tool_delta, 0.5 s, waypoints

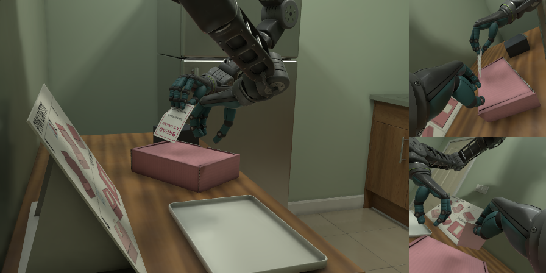R -54 179 1130, -34 66 -67, -44 -74 -51, 0, tips 13 42 123, 18 51 125, 4 54 124, -12 55 120. L 17 229 1012, -25 96 16, 81 29 -51, 25, tips 15 -27 124, 21 -67 125, 4 -67 125, -12 -68 121. Base. Camera 365, 0 23 97, 100 -2 0

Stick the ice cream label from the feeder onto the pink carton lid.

R503503504500500500500t504520491i502484492m500495497r500500500 L500500500500500500499t500500500i500500500m500500500r500500500 B500500500
